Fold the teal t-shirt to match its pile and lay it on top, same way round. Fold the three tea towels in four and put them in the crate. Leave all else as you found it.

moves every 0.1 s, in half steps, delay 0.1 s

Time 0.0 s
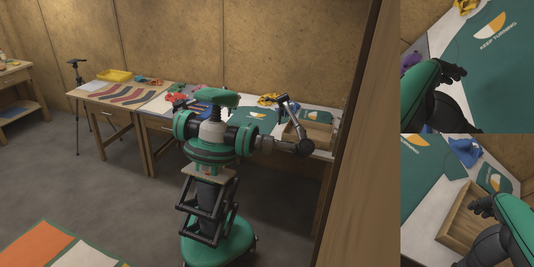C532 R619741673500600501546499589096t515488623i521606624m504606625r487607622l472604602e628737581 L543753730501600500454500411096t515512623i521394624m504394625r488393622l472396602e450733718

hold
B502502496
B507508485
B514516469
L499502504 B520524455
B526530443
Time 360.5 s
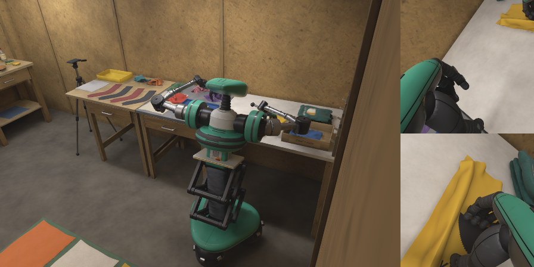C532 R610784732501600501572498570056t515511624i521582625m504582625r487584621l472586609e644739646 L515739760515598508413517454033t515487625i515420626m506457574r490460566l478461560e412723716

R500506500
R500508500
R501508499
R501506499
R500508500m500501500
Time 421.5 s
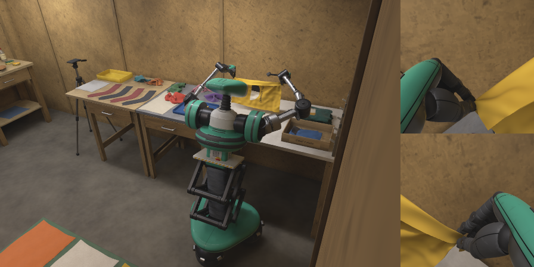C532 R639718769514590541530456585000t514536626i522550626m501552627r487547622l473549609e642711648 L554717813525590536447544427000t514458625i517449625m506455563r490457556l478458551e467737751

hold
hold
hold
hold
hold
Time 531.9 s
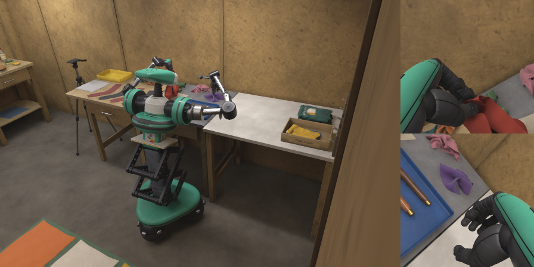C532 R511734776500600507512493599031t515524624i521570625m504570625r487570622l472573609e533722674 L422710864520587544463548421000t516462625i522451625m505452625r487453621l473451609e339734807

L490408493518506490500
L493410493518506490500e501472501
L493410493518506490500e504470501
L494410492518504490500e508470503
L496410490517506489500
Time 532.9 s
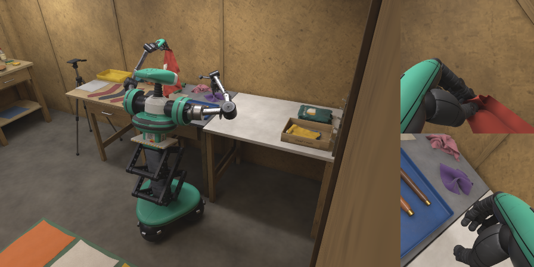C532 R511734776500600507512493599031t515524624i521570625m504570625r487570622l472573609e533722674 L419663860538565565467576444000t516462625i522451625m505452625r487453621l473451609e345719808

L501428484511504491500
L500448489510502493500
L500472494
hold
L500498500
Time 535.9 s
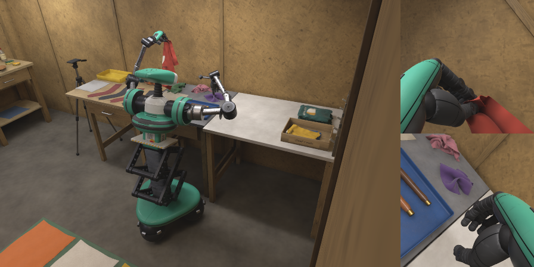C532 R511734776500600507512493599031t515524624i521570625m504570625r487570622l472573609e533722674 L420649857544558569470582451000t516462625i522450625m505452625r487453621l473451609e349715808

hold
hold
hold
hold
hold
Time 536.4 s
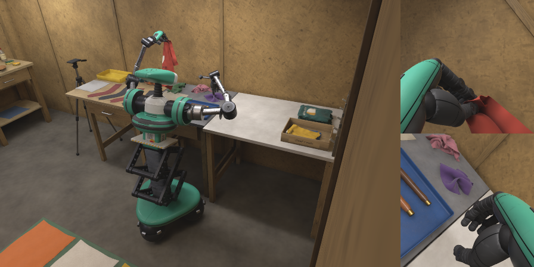C532 R511734776500600507512493599031t515524624i521570625m504570625r487570622l472573609e533722674 L420649857544558569470582451000t516462625i522450625m505452625r487453621l473451609e349715808

hold
hold
hold
hold
hold
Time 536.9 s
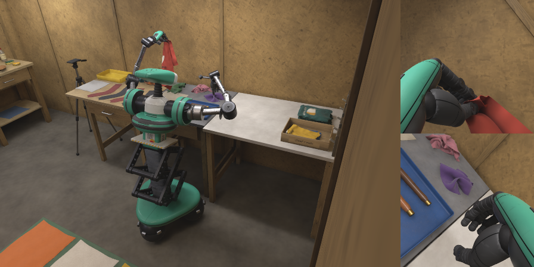C532 R511734776500600507512493599031t515524624i521570625m504570625r487570622l472573609e533722674 L420649857544558569470582451000t516462625i522450625m505452625r487453621l473451609e349715808

hold
hold
hold
hold
hold
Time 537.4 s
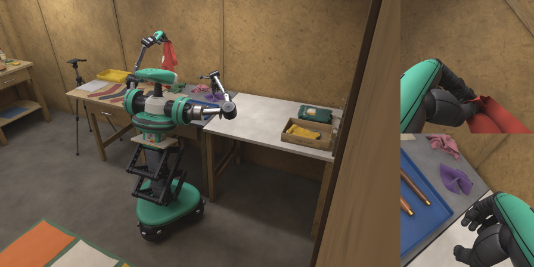C532 R511734776500600507512493599031t515524624i521570625m504570625r487570622l472573609e533722674 L420649857544558569470582451000t516462625i522450625m505452625r487453621l473451609e349715808

hold
hold
hold
hold
hold
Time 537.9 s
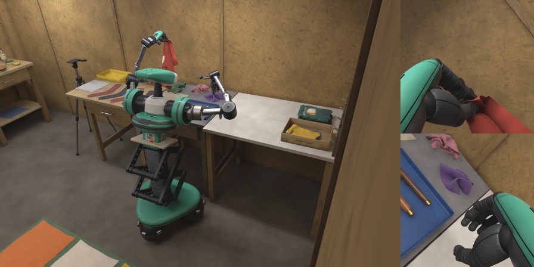C532 R511734776500600507512493599031t515524624i521570625m504570625r487570622l472573609e533722674 L420649857544558569470582451000t516462625i522450625m505452625r487453621l473451609e349715808

hold
hold
hold
hold
hold
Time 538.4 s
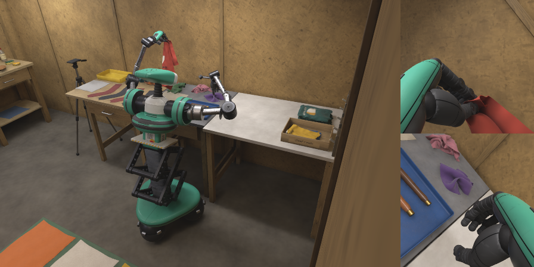C532 R511734776500600507512493599031t515524624i521570625m504570625r487570622l472573609e533722674 L420649857544558569470582451000t516462625i522450625m505452625r487453621l473451609e349715808

hold
hold
hold
hold
hold
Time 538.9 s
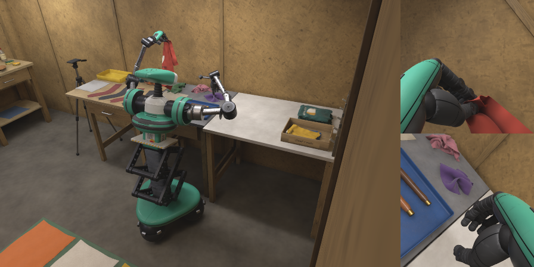C532 R511734776500600507512493599031t515524624i521570625m504570625r487570622l472573609e533722674 L420649857544558569470582451000t516462625i522450625m505452625r487453621l473451609e349715808

hold
hold
hold
hold
hold
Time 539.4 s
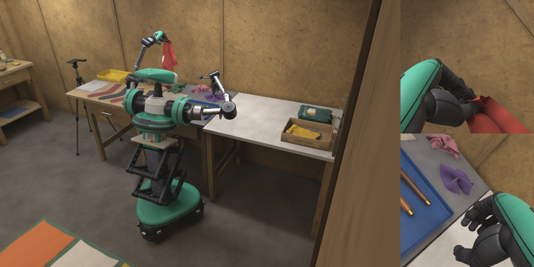C532 R511734776500600507512493599031t515524624i521570625m504570625r487570622l472573609e533722674 L420649857544558569470582451000t516462625i522450625m505452625r487453621l473451609e349715808

hold
B499496500
B497488500
B494479500
L508496491501500501500 B492471499
B490464498
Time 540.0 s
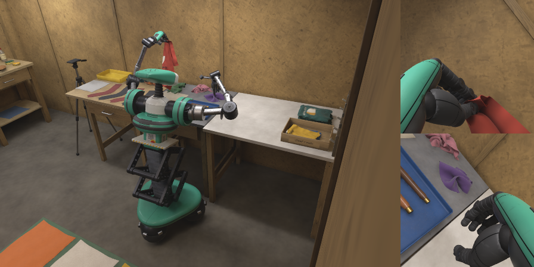C532 R515734772500600507512493599031t515524624i521570625m504570625r487570622l472573609e539722669 L424649854544558569470582451000t516462625i522450625m505452625r487453621l473451609e354715803

B489458499
B487452499
B486448499
B485445498
B485443498
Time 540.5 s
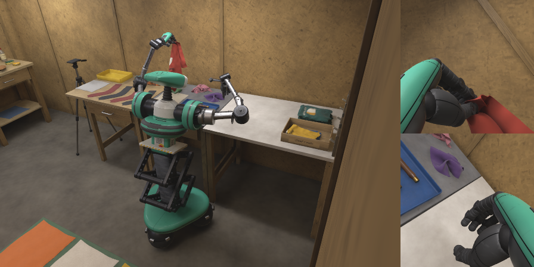C532 R534734755500600507512493599031t515524624i521570625m504570625r487570622l472573609e557722651 L443649837544558569469582451000t516462625i522450625m505452625r487453621l473451609e374715787

B484442498
B484443499
B485445498
B487449498
B488454498
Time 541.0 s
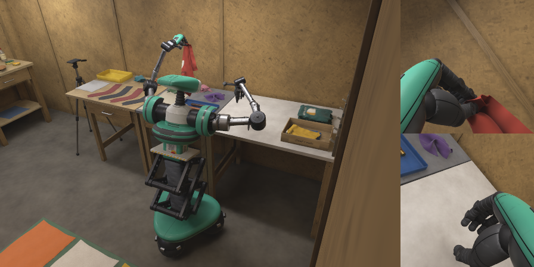C532 R557734734500600507513493599031t515524624i521570625m504570625r487570622l472573609e579722631 L466649817545557569469582452000t516462625i522450625m505452625r487453621l473451609e396715768

B489460499
B491466499
B493474500
B495482500
B497491500
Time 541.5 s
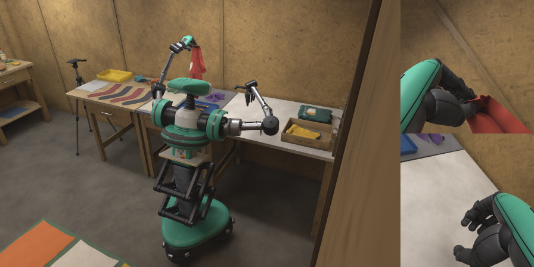C532 R571734722500600508513492599031t515524624i521570625m504570625r487570622l472573609e591722619 L481649804545557569468582452000t516462625i522450625m505452625r487453621l473451609e409715757

B501493499
B505486500
B510472500
B514459500
B517449499
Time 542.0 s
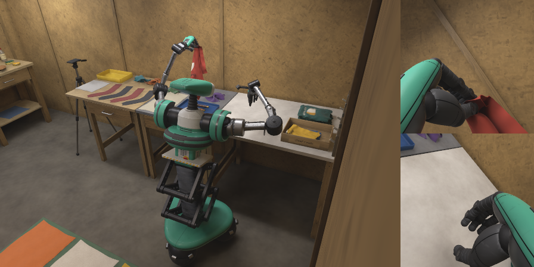C532 R578734720501600507513493599031t515524624i521570625m504570625r487570622l472573609e602722617 L487649803545557568469582452000t516462625i522450625m505452625r487453621l473451609e420715755

B519442500
B521439500
B521440500
B519445499
B516452500
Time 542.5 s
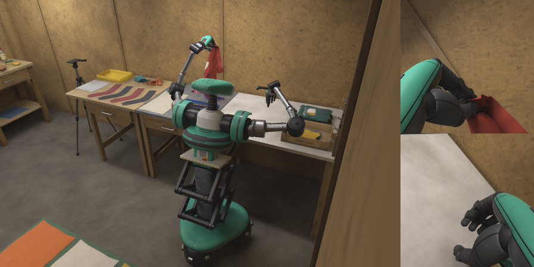C532 R610734715500600507513493599031t515524624i521570625m504570625r487570622l472573609e633722612 L520649798545558568468582452000t516462625i522450625m505452625r487453621l473451609e451715750

B513463500
B508476500
hold
hold
hold
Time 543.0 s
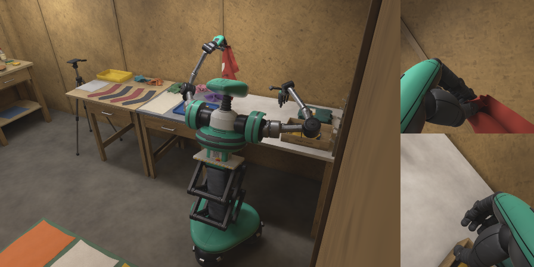C532 R625734713500600507513493599031t515524624i521570625m504570625r487570622l472573609e644722611 L535649796545558568468582452000t516462625i522450625m505452625r487453621l473451609e462715748

hold
hold
hold
hold
hold
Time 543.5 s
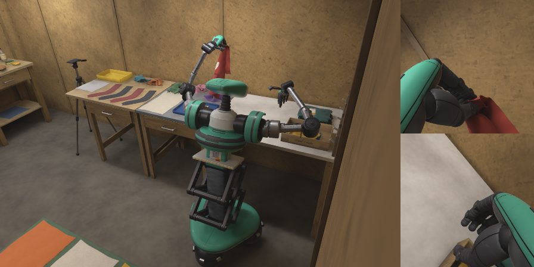C532 R624734713500600507513493599031t515524624i521570625m504570625r487570622l472573609e644722611 L535649796545558568468582452000t516462625i522450625m505452625r487453621l473451609e462715748

hold
hold
hold
hold
hold
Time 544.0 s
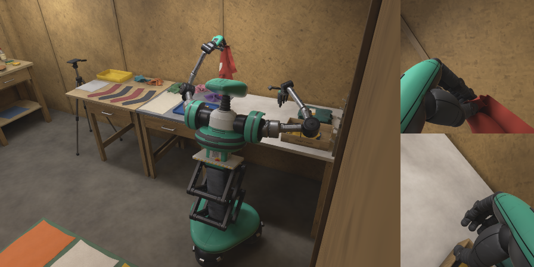C532 R624734713500600507513493599031t515524624i521570625m504570625r487570622l472573609e644722611 L534649796545558568468582452000t516462625i522450625m505452625r487453621l473451609e462715748

hold
hold
hold
hold
hold
